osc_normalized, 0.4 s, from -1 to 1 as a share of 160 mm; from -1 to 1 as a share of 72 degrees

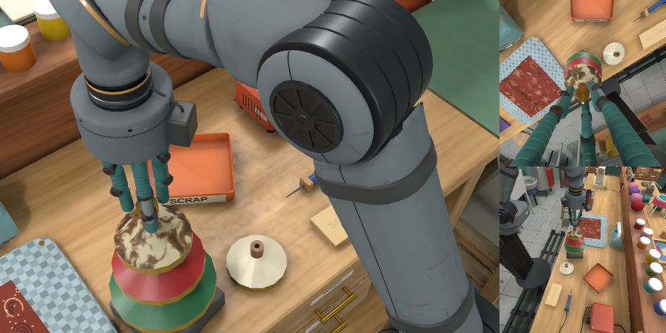R 547 1 291, 0 0 -100, 14 -99 0, 36. Camera 142 171 890, 48 -40 -78, -63 -78 1

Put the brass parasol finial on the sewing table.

[-0.002, 0.000, 0.000, 0.000, 0.000, -0.005, 0.70]
